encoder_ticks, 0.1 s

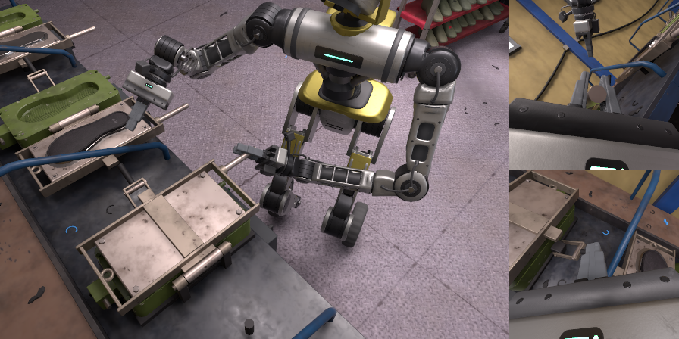R joints -3 49 28 133 -136 81 -6, 437 -410 248, 82 -11 -56, 15 -91 39, 0. L joints 26 13 -88 93 -127 -37 -96, 297 -184 133, 37 -83 42, -21 -52 -83, 18. Torso joints 269. Camera 898 159 876, -57 -28 -77, -44 90 0
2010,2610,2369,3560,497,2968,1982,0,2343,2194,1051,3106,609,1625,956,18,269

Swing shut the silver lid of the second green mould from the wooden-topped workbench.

2000,2627,2281,3544,400,2975,2003,0,2377,2223,1061,3150,619,1688,946,1,270
